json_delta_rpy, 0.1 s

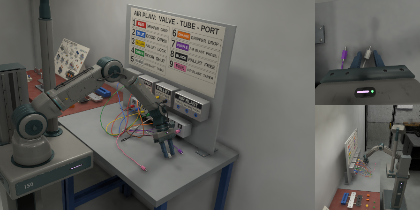R 279 588 865, 50 -1 -86, -2 -100 0, 36. Base. Camera 1134 -387 1686, -65 65 -40, 68 73 8

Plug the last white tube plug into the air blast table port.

{"arm": {"position": {"x": -0.4, "y": 0.3, "z": -1.8}}}
